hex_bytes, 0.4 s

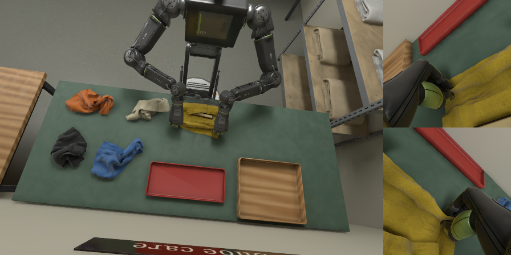R 8 992 372, -1 100 -6, -4 -6 -100, 0, tips 14 36 122, 21 46 124, 3 44 124, -12 47 122, -27 49 109. L 214 990 335, -2 100 -7, 13 7 99, 0, tips 14 -38 124, 22 -49 125, 4 -47 125, -12 -47 122, -27 -49 110. Base. Camera 1005, 8 94 33, 100 -8 0

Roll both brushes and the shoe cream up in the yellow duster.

8007D97467D87FE7FBFFF80080080080080080080080080080080080080080080080782E70D8377FC806FFF800800800800800800800800800800800800800800800800800800
